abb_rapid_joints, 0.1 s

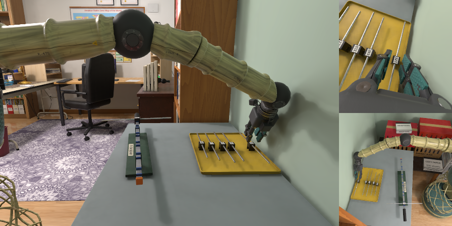R joints 103 27 12 38 21 -61 86, 1035 -468 80, 31 51 -80, 86 -51 1, 30. Torso joints 564. Camera 310 -980 383, 52 82 -25, 85 -53 0
MoveAbsJ [102.8,27.1,12.0,38.4,21.4,-60.6,85.9], vmax, fine, tool0;
g_MoveTo 30.2;
Set_torso [563.5];

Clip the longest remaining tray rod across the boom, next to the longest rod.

MoveAbsJ [102.0,27.0,12.2,37.3,21.7,-60.6,85.9], vmax, fine, tool0;
